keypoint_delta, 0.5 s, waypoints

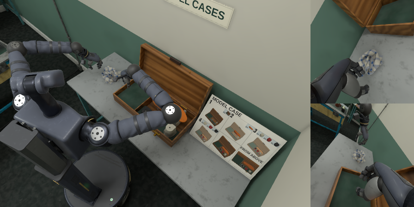R -173 920 815, 0 100 0, -50 0 87, 26, tips 15 26 124, 21 67 125, 4 68 125, -12 70 122, -28 72 109. L -431 1000 1045, -20 98 8, -91 -16 -39, 33, tips 15 -23 125, 21 -71 126, 4 -70 126, -13 -71 122, -28 -72 109. Base. Camera 1122, 0 81 59, 100 0 0

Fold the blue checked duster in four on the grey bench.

R456538613494501496504499511t500498501i500502500m500501500r500500500l500501500 L503515548516504508484498494t501491498i500506499m500503499r500500500l500500500 B500500500
